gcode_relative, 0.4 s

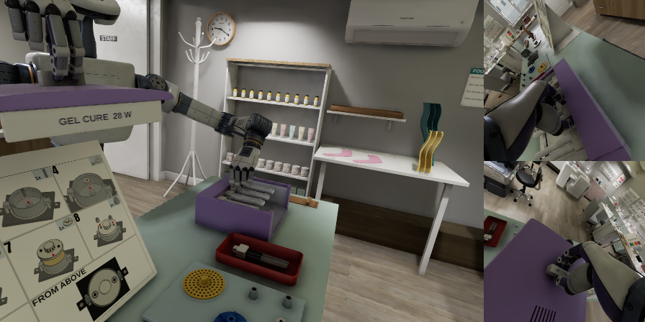R 584 -180 1191, 0 0 -100, 100 1 0, 12, tips 19 30 124, 30 56 124, 8 59 125, -10 43 56, -22 42 51. L 506 298 877, 0 0 -100, -39 92 0, 16, tips 15 -24 125, 15 -68 126, 7 -43 69, -10 -41 61, -22 -40 56. Base. Camera 1086 -281 1199, -68 69 -27, 69 72 9

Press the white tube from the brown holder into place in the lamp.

T1 G91 G1 X0.0 Y0.0 Z0.0 A0.0 B0.0 C0.0 S0.2
T2 G91 G1 X0.0 Y0.0 Z0.0 A0.0 B0.0 C0.0 S22.6
T2 M100 (thumb) -0.1 8.4 0.3
T2 M100 (index) -0.2 -9.1 0.8
T2 M100 (ring) 0.1 0.0 1.4
